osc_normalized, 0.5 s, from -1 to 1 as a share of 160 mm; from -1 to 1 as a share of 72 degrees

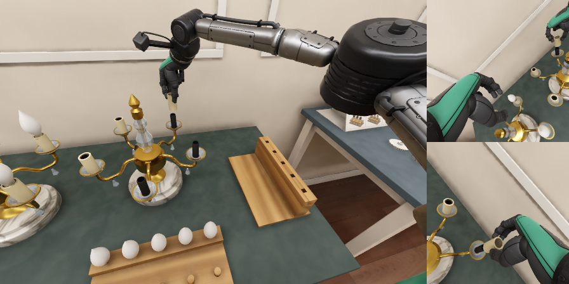R 678 -27 272, -3 2 -100, 94 35 -2, 20, tips 15 29 124, 24 65 125, 6 65 125, -10 43 56, -22 42 51. L 536 329 462, -1 -1 -100, -98 20 1, 35, tips 15 -22 125, 23 -72 126, 7 -72 125, -10 -40 66, -22 -39 59. Base. Head -14 32. Camera 154 -22 519, 73 -21 -65, -24 -97 4

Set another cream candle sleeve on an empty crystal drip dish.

[0.002, 0.017, -0.112, 0.005, -0.008, -0.001, 0.88, 0.000, 0.000, 0.000, 0.000, 0.000, 0.000, 0.000, 0.000, 0.000, 0.000, 0.000, 0.000, 0.000, 0.000, 0.000, 0.000, 0.000, 0.000, 0.000, 0.000, 0.000, 0.28, 0.000, 0.000, 0.000, 0.000, 0.000, 0.000, 0.000, 0.000, 0.000, 0.000, 0.000, 0.000, 0.000, 0.000, 0.000, 0.000, 0.000, 0.000, 0.000, 0.000]
